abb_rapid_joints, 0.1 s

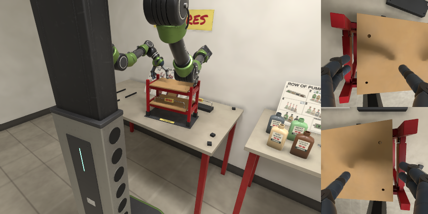R joints -1 36 67 49 -96 99, 688 -111 1052, 4 14 -99, 0 -99 -14, 99, tips 0 -59 146, 12 58 147, -12 58 147. L joints -1 37 66 49 -96 98, 689 105 1053, 4 -15 -99, -2 -99 15, 99, tips 0 59 145, 12 -57 147, -12 -58 147. Torso joints 761. Base. Camera -543 -519 1477, 80 40 -44, 45 -89 1
T_ROB_R: MoveAbsJ [-0.7,36.2,67.1,48.6,-96.1,98.9], vmax, fine, tool0;
T_ROB_R: g_MoveTo 99.5;
T_ROB_R: Set_thumb [0.0,-59.0,145.8];
T_ROB_R: Set_index [11.5,57.6,146.8];
T_ROB_R: Set_middle [-11.5,57.5,146.8];
T_ROB_L: MoveAbsJ [-1.1,36.7,66.3,49.1,-96.3,98.0], vmax, fine, tool0;
T_ROB_L: g_MoveTo 99.1;
T_ROB_L: Set_thumb [0.0,58.8,145.2];
T_ROB_L: Set_index [11.5,-57.3,147.0];
T_ROB_L: Set_middle [-11.5,-57.7,146.9];
Set_torso [761.2];
Set_base [0.0,0.0,0.0];

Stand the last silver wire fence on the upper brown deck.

T_ROB_R: MoveAbsJ [-0.7,36.4,68.0,48.7,-96.9,99.7], vmax, fine, tool0;
T_ROB_R: g_MoveTo 98.4;
T_ROB_R: Set_thumb [0.0,-57.6,145.8];
T_ROB_R: Set_index [11.5,55.8,146.7];
T_ROB_R: Set_middle [-11.5,55.7,146.8];
T_ROB_L: MoveAbsJ [-1.1,36.8,67.3,49.2,-97.1,98.9], vmax, fine, tool0;
T_ROB_L: g_MoveTo 97.9;
T_ROB_L: Set_thumb [0.0,56.4,145.7];
T_ROB_L: Set_index [11.5,-56.0,147.0];
T_ROB_L: Set_middle [-11.5,-57.1,146.9];
Set_base [0.1,0.1,0.0];
